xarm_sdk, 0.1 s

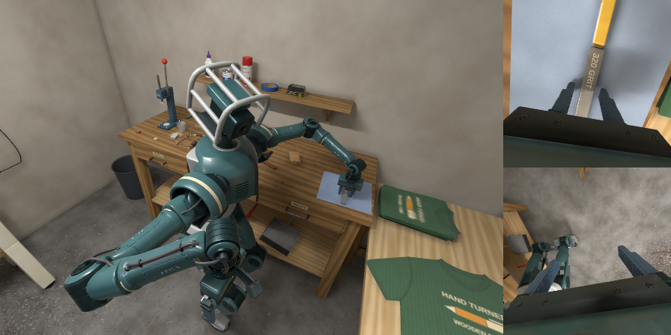R 269 -399 259, 0 0 -100, 0 -100 0, 110. L 487 430 16, -1 21 -98, 100 6 0, 46. Base. Camera 424 -623 836, -34 73 -59, 89 45 5
right.set_servo_cartesian([268.6, -398.6, 259.5, 179.9, 0.0, 0.0])
right.set_gripper_position(850)
left.set_servo_cartesian([487.4, 430.0, 16.1, 180.0, -11.9, 93.6])
left.set_gripper_position(355)
base.move(0.0, 0.0, 0.0)

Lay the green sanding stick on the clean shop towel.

right.set_servo_cartesian([268.7, -398.5, 259.4, 180.0, 0.0, 0.0])
left.set_servo_cartesian([487.5, 430.0, 22.5, 180.0, -11.9, 93.6])
